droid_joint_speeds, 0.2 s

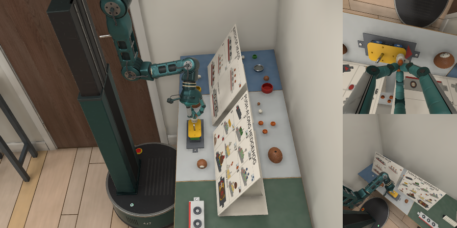R joints 8 -7 110 -41 -103 -86, 338 -108 88, 11 -3 -99, 33 94 0, 5, tips 0 -12 152, 7 4 152, -10 6 151. Torso joints 818. Base. Camera 450 -1312 1417, -12 67 -73, 99 5 -12

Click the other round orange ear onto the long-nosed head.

[0.00, 0.01, 0.02, 0.00, -0.02, -0.02, 1.00, 0.000, 0.000, 0.000, 0.005, 0.000, 0.009, 0.000, 0.000, 0.000, 0.000, 0.000, 0.000, 0.00]
